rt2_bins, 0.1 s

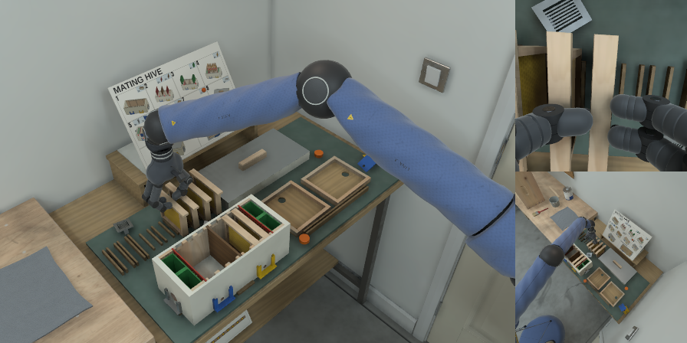R 528 -1083 118, -1 1 -100, 97 24 -1, 13, tips 0 -19 158, 15 17 161, -15 17 161. Base. Camera 818 -18 1189, -36 -65 -66, -87 49 -1

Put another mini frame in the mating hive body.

0 128 128 128 128 128 128 239 128 127 128 128 129 128 128 129 128 128 128 128
